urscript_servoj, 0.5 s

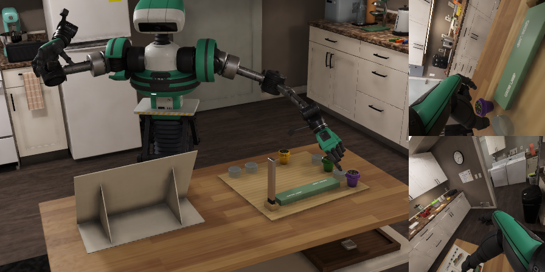R joints 79 55 -37 107 -132 86 -71, 557 -232 541, 68 51 -53, 59 -80 -2, 96, tips 15 -12 123, 21 106 124, 4 106 125, -13 107 122, -28 104 102. L joints -12 70 16 73 46 -47 -6, 390 765 107, -11 45 -89, -97 -25 -1, 50, tips 15 -2 124, 15 -91 125, 6 -44 74, -10 -40 66, -22 -39 60. Torso joints 372. Base. Camera 2175 525 983, -91 -14 -39, -13 99 -4
servoj([1.3723, 0.9568, -0.6492, 1.8682, -2.2975, 1.4979, -1.2405]) # right
rq_move(0) # right
set_thumb([0.015, -0.012, 0.123]) # right
set_index([0.021, 0.106, 0.124]) # right
set_middle([0.004, 0.106, 0.125]) # right
set_ring([-0.013, 0.107, 0.122]) # right
set_little([-0.028, 0.104, 0.102]) # right
servoj([-0.2039, 1.2281, 0.2795, 1.2808, 0.8015, -0.8162, -0.1026]) # left
rq_move(122) # left
set_thumb([0.015, -0.002, 0.124]) # left
set_index([0.015, -0.091, 0.125]) # left
set_middle([0.006, -0.044, 0.074]) # left
set_ring([-0.010, -0.040, 0.066]) # left
set_little([-0.022, -0.039, 0.060]) # left
set_torso([0.372])
set_base([0.000, 0.000, 0.0000])

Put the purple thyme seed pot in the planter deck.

servoj([1.3711, 0.9583, -0.6481, 1.8691, -2.2964, 1.4971, -1.2402]) # right
servoj([0.2796, 1.1880, -0.0480, 0.9164, 0.7702, -0.7751, -0.2120]) # left
set_ring([-0.010, -0.040, 0.065]) # left
set_little([-0.021, -0.039, 0.060]) # left
set_base([0.000, 0.000, 0.0002])
